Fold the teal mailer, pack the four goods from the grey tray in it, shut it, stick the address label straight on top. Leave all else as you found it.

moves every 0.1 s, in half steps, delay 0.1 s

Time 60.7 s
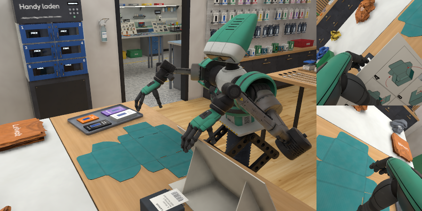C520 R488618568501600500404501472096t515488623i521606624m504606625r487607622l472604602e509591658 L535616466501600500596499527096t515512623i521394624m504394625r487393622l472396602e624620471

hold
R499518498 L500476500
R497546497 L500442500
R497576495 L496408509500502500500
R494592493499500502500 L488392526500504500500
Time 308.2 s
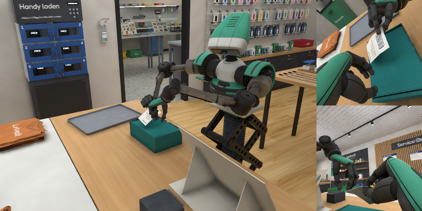C520 R491630598518525405446422469000t514538624i517548624m506545563r490543556l478542551e514606724 L500633563498600501574502433024t515473624i523434625m506433625r490460566l479461559e598605543

R501498502 L501498502
hold
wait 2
R502518501499492498500 L500500500
R504534501499488496500
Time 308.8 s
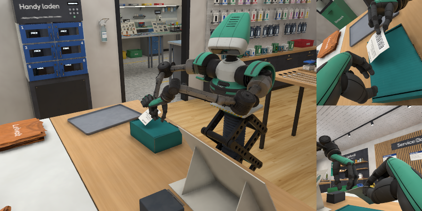C520 R491630598518525405446421469000t514538624i517548624m506545563r490543556l478542551e514606724 L500632563498600501574502433024t515473624i523434625m506433625r490460566l479461559e598605543

R507546504498490494500
R510544508500496492500
R513540509
R513534509503500495500
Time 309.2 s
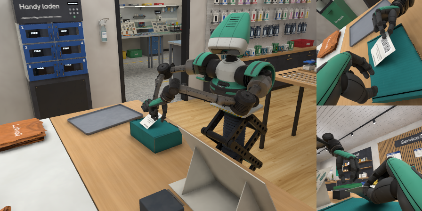C520 R493638599524524406445423467000t514538624i517548624m506545563r490543556l478542551e513609722 L500633563498600501574502433024t515473624i523434625m506433625r490460566l479461559e598605543

R510530508503500497500
R508524506503500495500
hold
R502504501
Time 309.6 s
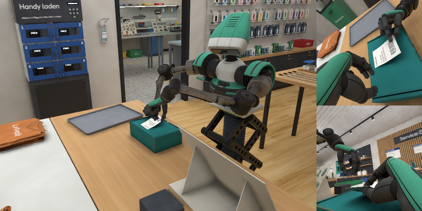C520 R495644600525525406443426465000t514538624i517548624m506545563r490543556l478542551e514611722 L500633563498600501574502433024t515473624i523434625m506433625r490460566l479461559e598605543

hold
hold
R500500500 L484504519502500499500
L468510537502500501500
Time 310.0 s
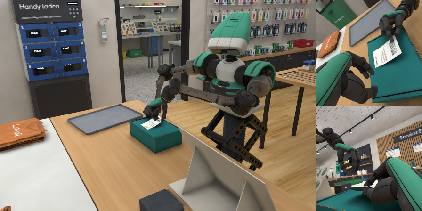C520 R495645601525525406442426465000t514538624i517548624m506545563r490543556l478542551e514611722 L500633563498600501574502433024t515473624i523434625m506433625r490460566l479461559e597605544

R500502500 L453516556
R498502501 L448516561501500502500
R500502500 L443518567503500503500
L444520564
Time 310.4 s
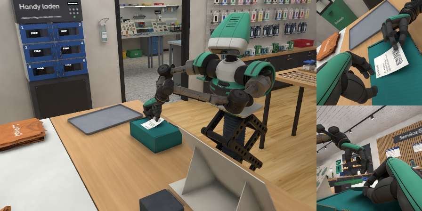C520 R495645601525525406442426465000t514538624i517548624m506545563r490543556l478542551e514611722 L491636574498600503574503433024t515473624i523434625m506433625r490460566l479461559e588605552

L446526562501500504500
L449532557501500504500
R500500500 L466542538503500503500
L484546519
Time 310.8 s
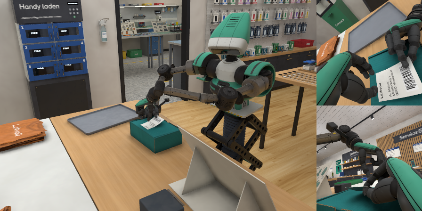C520 R495645600525525406442426465000t514538624i517548624m506545563r490543556l478542551e514611722 L480642586496600504574505433024t515473624i523434625m506433625r490460566l479461559e580606562

L497538503
L500528500
L499520498
R500498500 L500520500
